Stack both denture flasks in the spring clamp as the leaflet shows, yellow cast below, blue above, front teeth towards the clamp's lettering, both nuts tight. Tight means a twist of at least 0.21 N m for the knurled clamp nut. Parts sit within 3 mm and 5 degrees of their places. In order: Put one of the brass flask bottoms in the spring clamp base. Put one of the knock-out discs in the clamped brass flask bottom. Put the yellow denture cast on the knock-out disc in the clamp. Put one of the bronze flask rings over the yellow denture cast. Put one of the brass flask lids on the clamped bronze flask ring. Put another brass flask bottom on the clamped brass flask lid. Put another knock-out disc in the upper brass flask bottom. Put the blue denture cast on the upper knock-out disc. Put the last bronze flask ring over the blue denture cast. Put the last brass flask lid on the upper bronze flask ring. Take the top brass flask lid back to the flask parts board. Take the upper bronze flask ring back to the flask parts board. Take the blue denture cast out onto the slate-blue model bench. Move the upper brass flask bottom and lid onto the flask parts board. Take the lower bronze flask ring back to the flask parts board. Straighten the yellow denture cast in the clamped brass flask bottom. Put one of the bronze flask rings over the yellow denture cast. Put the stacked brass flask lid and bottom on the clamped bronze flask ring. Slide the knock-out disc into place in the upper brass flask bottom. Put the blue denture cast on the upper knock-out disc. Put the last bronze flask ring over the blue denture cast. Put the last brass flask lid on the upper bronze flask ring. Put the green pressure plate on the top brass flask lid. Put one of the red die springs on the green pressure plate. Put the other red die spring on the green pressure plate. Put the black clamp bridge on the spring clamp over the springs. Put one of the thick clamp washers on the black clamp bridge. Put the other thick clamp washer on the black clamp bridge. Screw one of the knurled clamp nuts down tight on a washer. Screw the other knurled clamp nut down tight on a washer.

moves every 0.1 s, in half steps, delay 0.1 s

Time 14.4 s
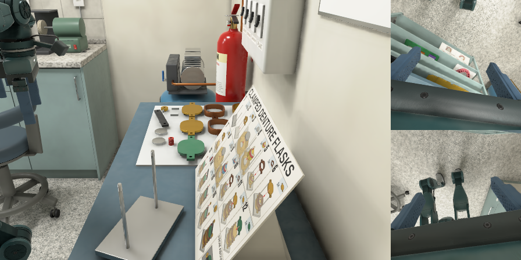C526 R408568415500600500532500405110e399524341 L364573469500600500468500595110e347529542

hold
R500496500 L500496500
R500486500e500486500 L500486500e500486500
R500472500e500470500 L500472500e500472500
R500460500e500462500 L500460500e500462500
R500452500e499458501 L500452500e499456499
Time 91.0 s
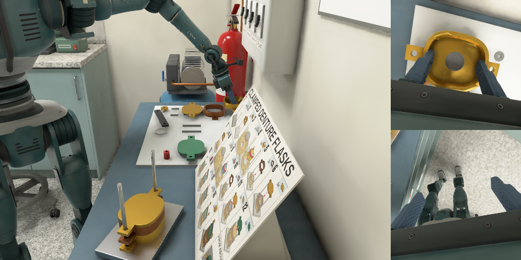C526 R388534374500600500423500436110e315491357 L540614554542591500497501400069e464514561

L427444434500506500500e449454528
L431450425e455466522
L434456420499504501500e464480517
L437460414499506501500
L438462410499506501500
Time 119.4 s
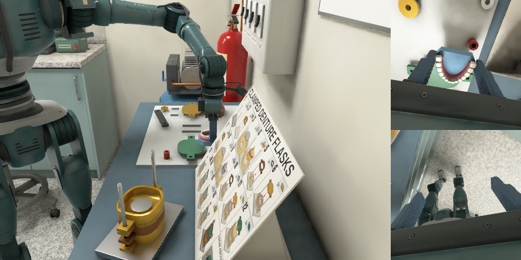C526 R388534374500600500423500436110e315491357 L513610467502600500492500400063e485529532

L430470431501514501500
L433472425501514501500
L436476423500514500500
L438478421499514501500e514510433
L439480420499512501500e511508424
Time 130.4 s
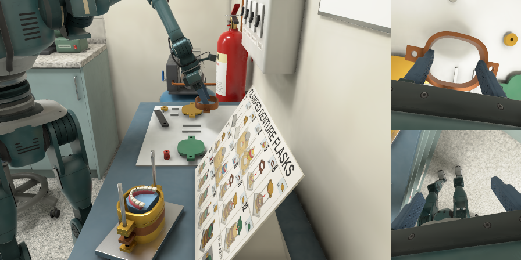C526 R388534374500600500423500436110e315491357 L512603523541591498493501400069e455498564

L470468403500506500500
L470468400500508500500
L471468401499508501500
L470470403499506501500
L470472403500506500500
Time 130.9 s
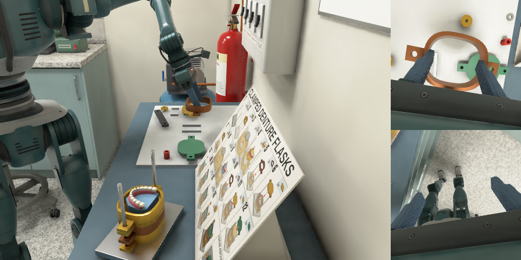C526 R388534374500600500423500436110e315491357 L504594496540591495487501401070e462504561

L470472403500508500500
L471472401499508501500
L470472400499508501500
L468472401500506500500
L471474401499506501500
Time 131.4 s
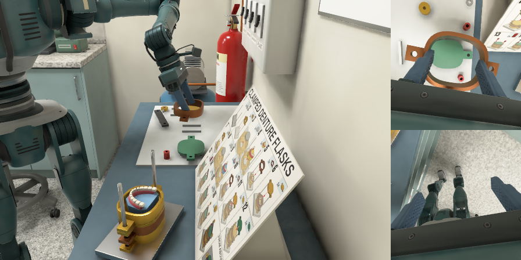C526 R388534374500600500423500436110e315491357 L496587468539592493481501402070e476519547

L471476401499508501500
L470476400500508500500
L470474400500506500500
L470476400499506501500e521526390
L470478400499506501500
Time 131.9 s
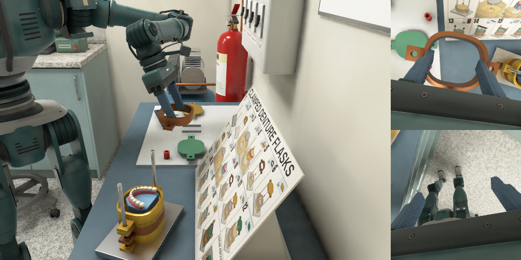C526 R388535374500600500423500436110e315491357 L488581439538592491475500403070e487534520

L470480400500506500500
L470482400500506500500
L470482400499506501500
L468484398499506501500
L468488398499506501500
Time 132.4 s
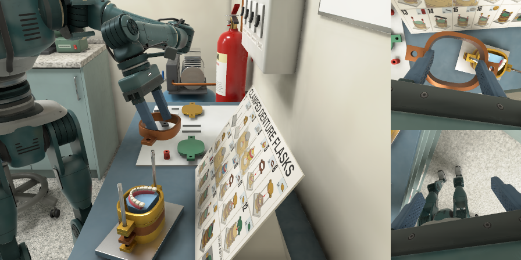C526 R388534374500600500423500436110e315491357 L480577411536593489470500405070e488538489

L470494400
L471504407500504500500
L475512420500504500500
L485518448497504500500
L494518476
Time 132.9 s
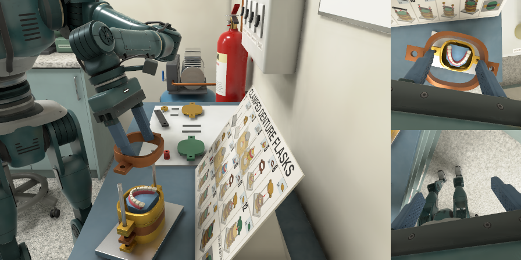C526 R388535374500600500423500436110e315491357 L472578386535593488466501406070e479538464

L499512493
hold
hold
hold
hold
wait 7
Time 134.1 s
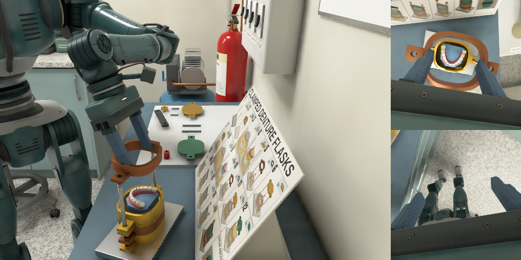C526 R388535374500600500423500436110e315491357 L472581384535593487465500406070e477539462

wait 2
L499498499499500499500
L497500500497500497500
L496502501
L499504501
L500506500
L500508500
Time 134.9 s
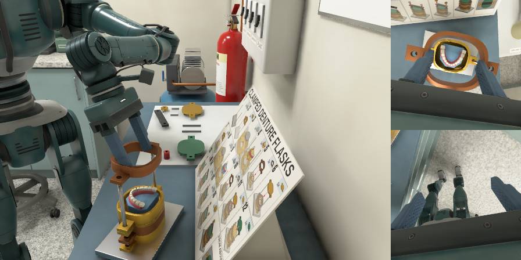C526 R388534374500600500423500436110e315491357 L472582384536592486465499406070e477540462

L500508500
L500508500
L500510500
L500514500
L500518500
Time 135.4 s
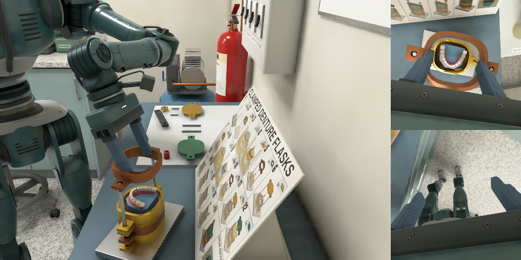C526 R388534374500600500423500436110e315491357 L472585384536592486465499406070e477541463

L500516500
L500508500
hold
hold
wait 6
L500510500497500494500
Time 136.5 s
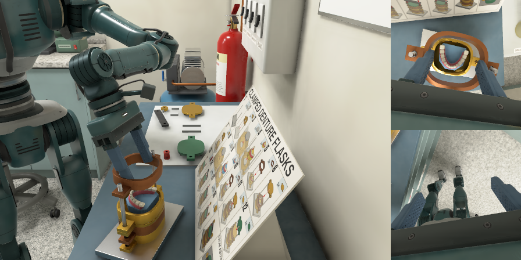C526 R388534374500600500423500436110e315491357 L472589384536592486465499406070e477543463

L499526499496500490500
L499538501497500491500
L500544500
L500546500
L500542500
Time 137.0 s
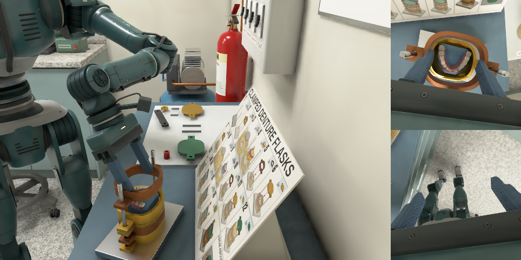C526 R388535374500600500423500436110e315491357 L472597384541590484464499407070e476546463

L500528500
L500514500
L500506500
L500504500
hold
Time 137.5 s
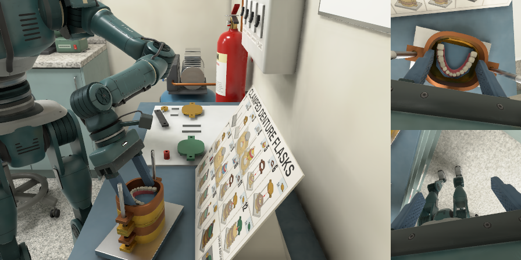C526 R388534374500600500423500436110e315491357 L472604384541590484464499407070e474549464

hold
hold
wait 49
L500502500500500500494
hold
hold
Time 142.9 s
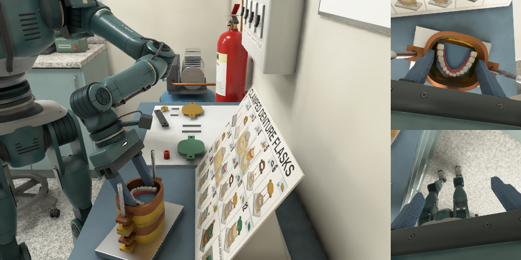C526 R388534374500600500423500436110e315491357 L472604384541590484464500407064e474549464

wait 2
L500492500
L500476500
L500446500
L497420503
L488420525500504500500
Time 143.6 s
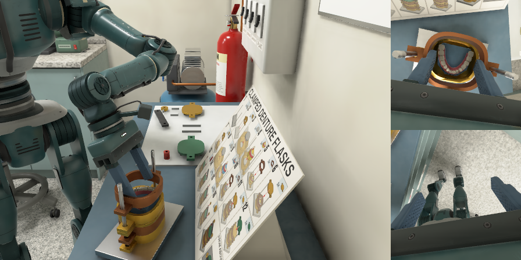C526 R388535374500600500423500436110e315491357 L472597384541590484464500407063e475547464

L471436557503510503500
L478460597506512503500
L491474626508514503500
L503496618507516505500
L510514605508518506500e530488606
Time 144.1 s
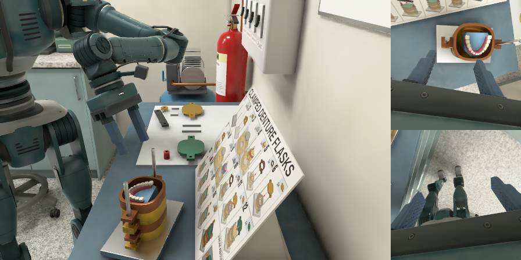C526 R388534375500600500423500436110e315491357 L467584404536591479453498412064e483543477

L512520604508520506500
L513518608508520506500
L516520608507522507500
L517522604507522507500
L519522603507522507500
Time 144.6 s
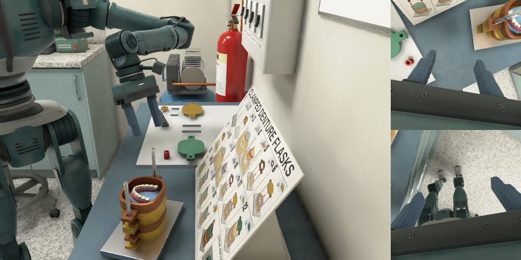C526 R388534374500600500423500436110e315491357 L471589433525594479437499423064e488538510

L519520603505524506500
L519520603507524505500
L519522603508524506500
L520524601508524506500
L522524600508524506500
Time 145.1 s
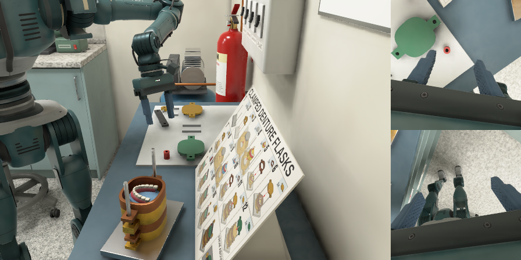C526 R388534374500600500423500436110e315491357 L477595462515597480421500439064e479524542

L522524600508526506500
L523524601508526503500
L526524601508524503500e450450541
L526524601508524503500e455458531
L525524600508524503500e461462525
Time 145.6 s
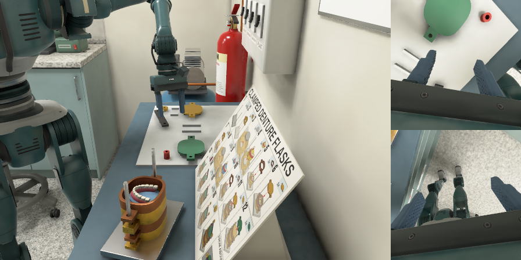C526 R388534374500600500423500436110e315491357 L483601491506599485409500459064e465507559

L523524601510524502500
L526524601508522500500
L527524603508522500500
L526524601507522502500
L526524601507520502500
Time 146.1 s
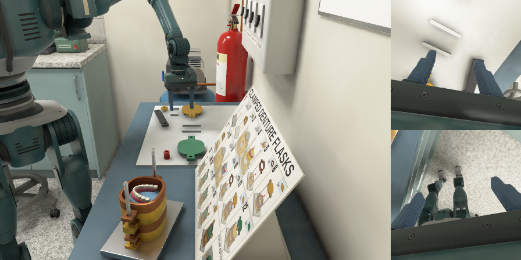C526 R388534374500600500423500436110e315491357 L489608520502600492402500480064e456498563

L527522603508520500500
L527520603507518499500
L526518596507516499500e487510512
L522514586506514500500
L515508566503510500500
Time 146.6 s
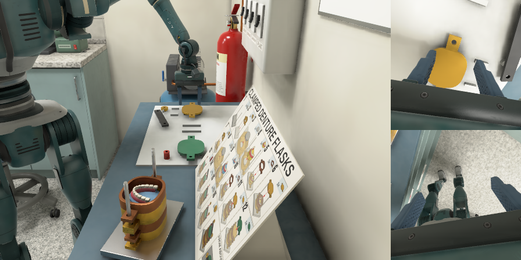C526 R388535374500600500423500436110e315491357 L496613548500600498400500497064e454498565

L510504543501506499500
L505502520
L501500507503502500500
hold
hold
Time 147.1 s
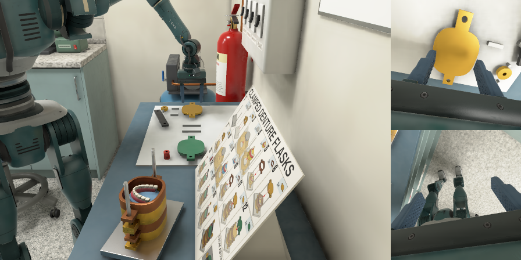C526 R388534374500600500423500436110e315491357 L498614556500600500400500501064e453500566

L500506500500500500538
L500512503
L501518501
L501524501
L501528501
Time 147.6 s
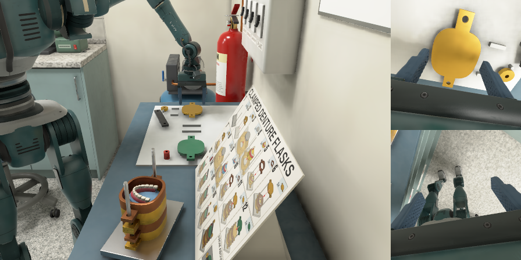C526 R388534374500600500423500436110e315491357 L498617556500600500400500501090e454501566

L500530500
L500526500
L500518500
hold
L500502500
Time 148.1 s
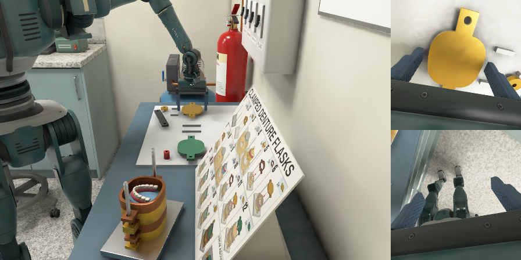C526 R388534374500600500423500436110e315491357 L498623557500600500400500501102e458505564

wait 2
L500500500500500500460
L500500500500500500460
L500500500500500500460
L500500500500500500460
L500500500500500500490
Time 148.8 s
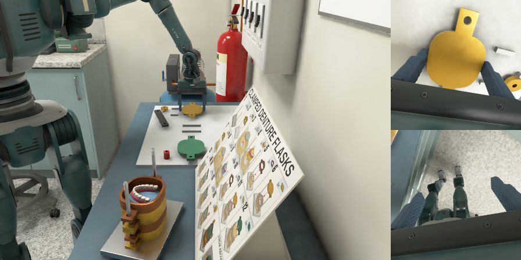C526 R388534374500600500423500436110e315491357 L498624557500600500400500501088e458505564

L500500500500500500490
L500498500500500500490
L500486497
L499472490500502500500
L494460464
L487448436500502500500
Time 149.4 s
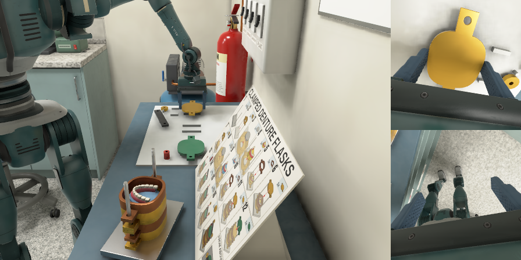C526 R388534374500600500423500436110e315491357 L498620555500600500400500502087e457503564

L483448414500504500500e489474500
L484454406501504501500e496486498
L484458400500504500500
L484460400499504501500
L481460400499504501500
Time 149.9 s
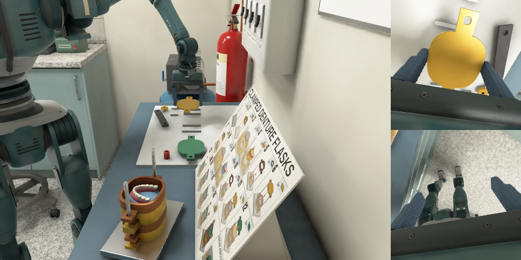C526 R388534374500600500423500436110e315491357 L494608530500600501400500505087e456497563

L483462399499504501500
L481464397500506503500
L483466399501506501500
L483466399500506500500
L483466399499506501500
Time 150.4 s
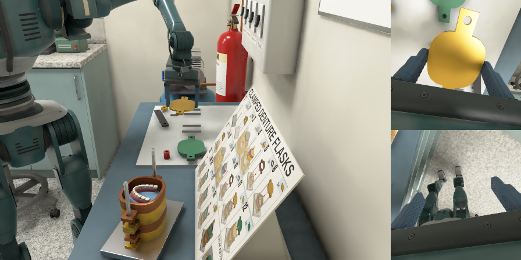C526 R388534374500600500423500436110e315491357 L489599501498600501400498510087e463503560

L483468399499506501500
L484470398
L483470396500504500500
L484470398500506500500
L484470398499506501500e547560413
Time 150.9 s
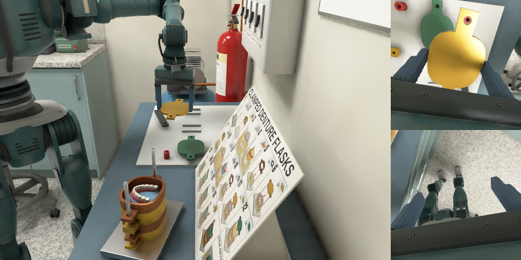C526 R388534374500600500423500436110e315491357 L485591472498600501401498514087e477519547

L483472396500506503500
L483472396500506500500
L483474396500506500500
L484474395499506501500
L484476395499506501500
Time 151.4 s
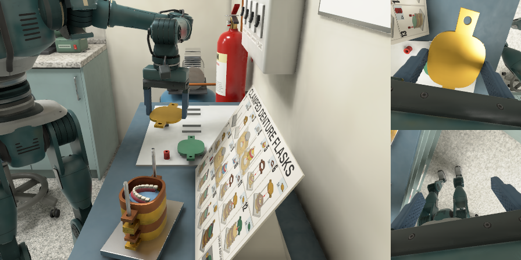C526 R388534374500600500423500436110e315491357 L481584443497600501402496519087e488534520

L483476396
L481478395499504501500
L481480395499506501500
L483482393
L483486393500504500500
